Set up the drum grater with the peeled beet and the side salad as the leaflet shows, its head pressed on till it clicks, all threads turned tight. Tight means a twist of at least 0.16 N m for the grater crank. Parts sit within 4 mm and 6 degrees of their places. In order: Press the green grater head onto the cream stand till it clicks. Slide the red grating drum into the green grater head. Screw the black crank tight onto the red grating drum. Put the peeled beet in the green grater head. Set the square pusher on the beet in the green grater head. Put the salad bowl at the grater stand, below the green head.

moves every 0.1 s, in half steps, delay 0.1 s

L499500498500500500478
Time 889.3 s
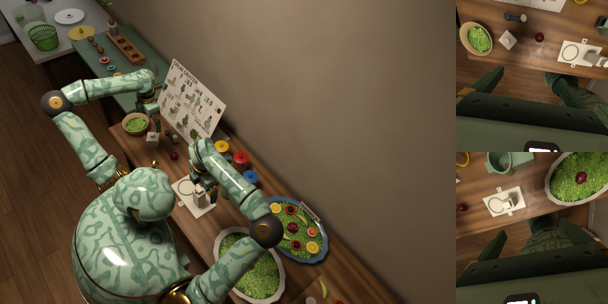C553 R490745389500600499556500417110e533699332 L431748469500600500556499417110e369690432

L512504492501504494500
R499498498 L530510484500510486500
L556524479503520472500
L582538479506532455500
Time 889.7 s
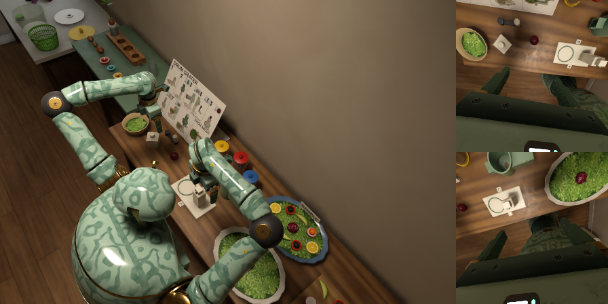C553 R490744388500600499556500417110e533699332 L436750467508600500551496414088e368692433

L597542479512542449500
L604544479516546448500
L610544474520550455500
L612544466527550465500e542616573
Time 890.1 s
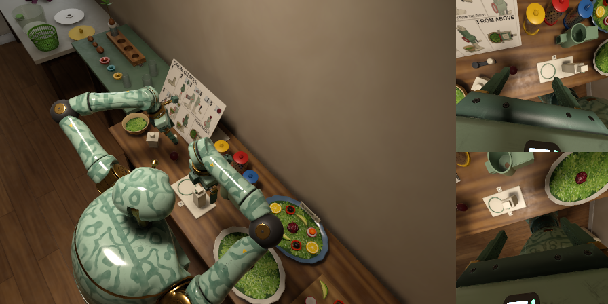C553 R490744389500600499556500417110e533699332 L458760462543590500519491402088e363713446

L601540461528544477500
L582532464523534487500e593668568
L576530466521528496500e615650550
L586532452524530503500
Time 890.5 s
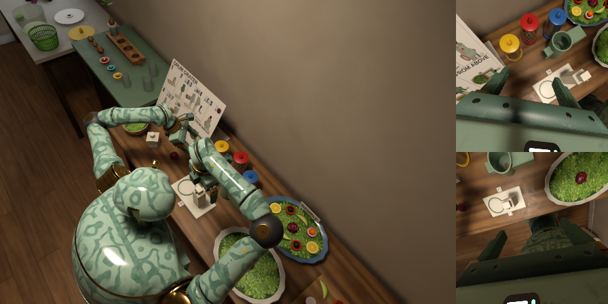C553 R490744389500600499556500417110e533699332 L478768454556583501488509401088e377744462

L593536438525534512500
L596536431522534519500
L591534427521534524500
L586534423518534531500
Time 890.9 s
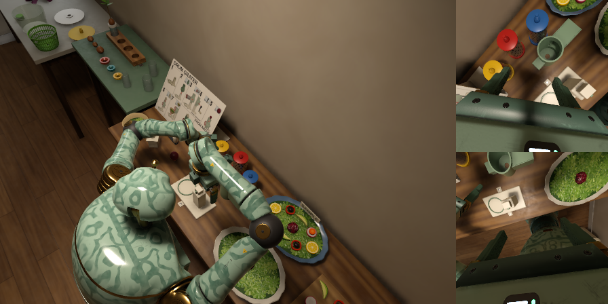C553 R490744389500600499556499417110e533699332 L499776441547588503462523411088e411762467

L584534420514534536500e658482467
L580534418512534543500e654474450
L575534418509532547500e645464437
L564532426505530547500e627462427
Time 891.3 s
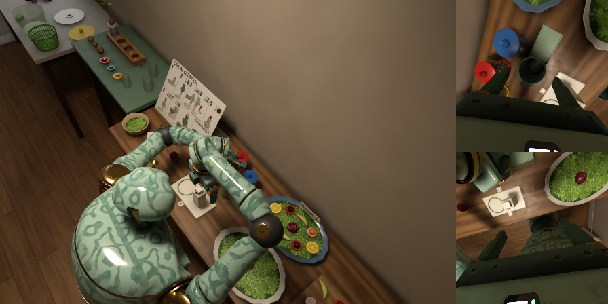C553 R490744389500600499556499417110e533699332 L515782425524597505437519425088e446758460

L549530436501528545500
L528522459499516527500
L513516479498504508500
hold
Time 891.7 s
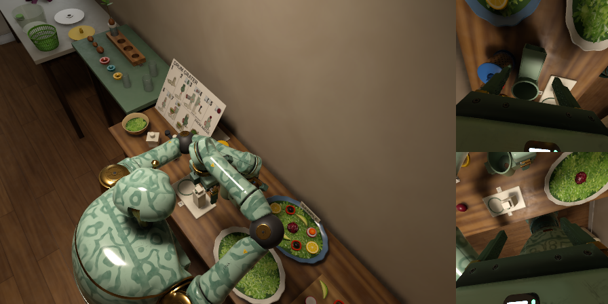C553 R490744388500600499556500417110e533699332 L526789412495600507421501439088e468751446

hold
hold
L500504500
L500518500498502501500
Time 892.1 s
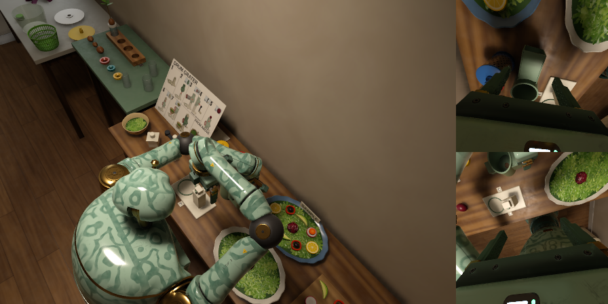C553 R490744388500600499556500417110e533699332 L527790412495600507421500439088e468752445

L501534502
L501550502
L499562503
L498568504
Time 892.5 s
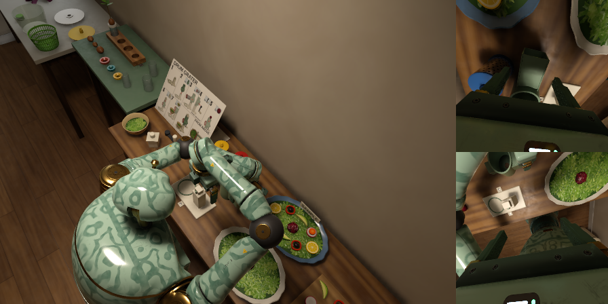C553 R490744388500600499556500417110e533699332 L527799412495600506420499440088e468757444

L496566505
L495558503
L497548502
L497532502
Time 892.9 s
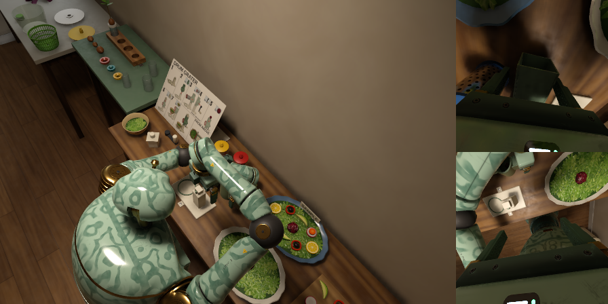C553 R490744389500600499556500417110e533699332 L526811413495600506420499440088e465768442

L498518501
hold
hold
hold
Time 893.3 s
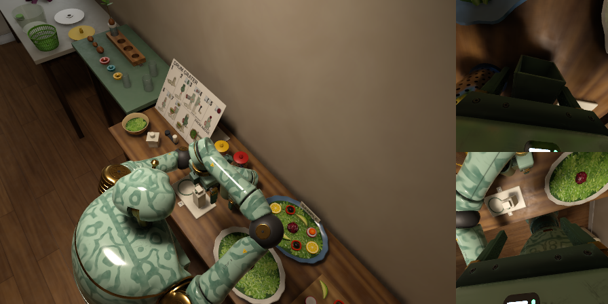C553 R490744388500600499556500417110e533699332 L526816414495600506420499440088e464772441

L499498498500500500460
L499498498500500500460
L500500500500500500470
hold
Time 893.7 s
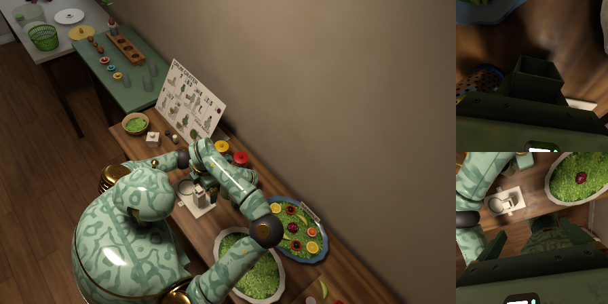C553 R490744388500600499556500417110e533699332 L526816413495600506420500440056e464772441

hold
hold
R502508496501504504500 L499490498
R506518494503508512500 L499478498
R511528491507514522500 L502460499
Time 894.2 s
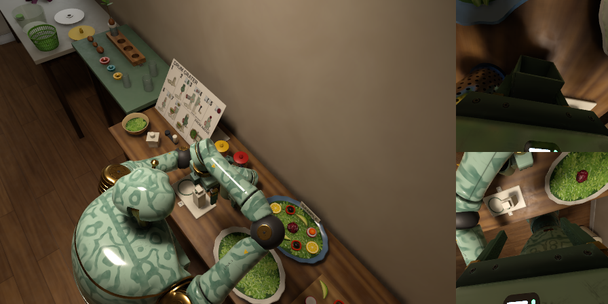C553 R490746388497600500554501416110e534700332 L526815413495600506420499440056e464772442

R516536487508520531500 L499442498499500498500
R514540486508526538500 L489428502489502491500e486470529
R513540487506528542500 L476420507476500482500e458486545
R511536488504526543500 L452418518466500475500e423502561
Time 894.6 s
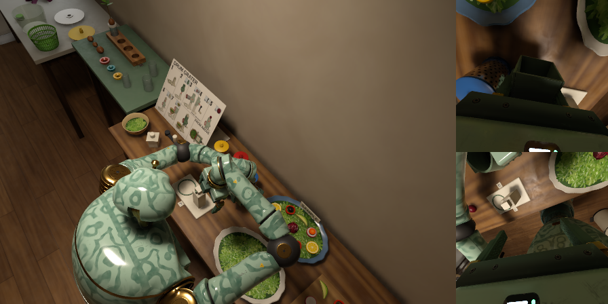C553 R493754385474596508537518409110e547714325 L525802414500600500420500440056e463765446

R511532488503526544500 L430418525461500471500e393516567
R511530491503526544500 L416420529457500468500
R512530489498524544500 L411420528456500467500
R511530488497522545500 L413420524456500467500
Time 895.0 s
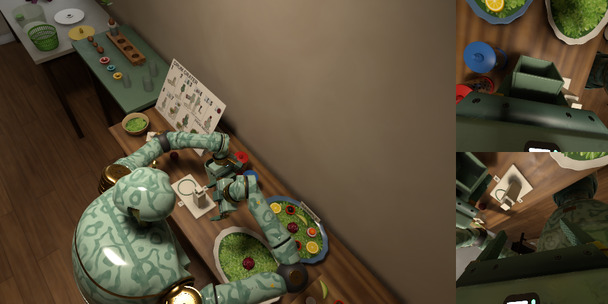C553 R496762383446582519510529405110e556735313 L510784419524592470421500439056e442768459

R509530489497520545500 L420424517457500468500e378526512
R514530488495520547500 L425424509456502467500e385532497
R514530488493518548500 L430422503454502463500e396534488
R517532489491516547500 L437416492450502461500e411544475
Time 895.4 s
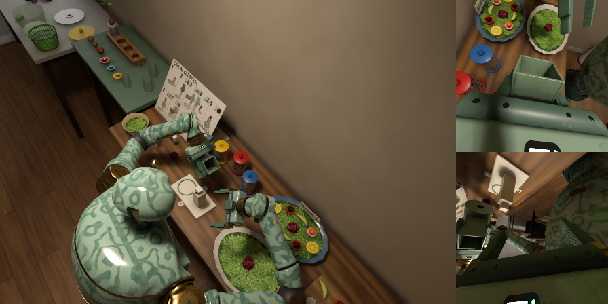C553 R499769381424560527485524404110e557754301 L493768423545568442421501439056e414774463

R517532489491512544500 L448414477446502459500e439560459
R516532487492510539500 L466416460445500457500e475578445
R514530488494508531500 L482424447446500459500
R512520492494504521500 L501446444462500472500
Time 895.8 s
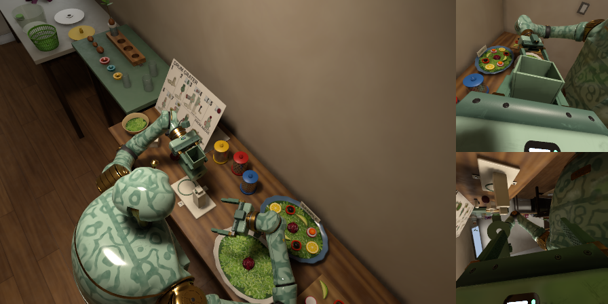C553 R502775378413537531472513405110e554769291 L484752418559531425421501439056e401786454

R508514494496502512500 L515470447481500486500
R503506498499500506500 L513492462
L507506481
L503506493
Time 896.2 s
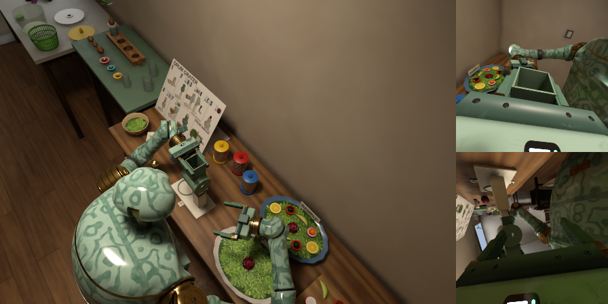C553 R504779377410528532469507405110e552773289 L486744407561508421421501439056e406796447

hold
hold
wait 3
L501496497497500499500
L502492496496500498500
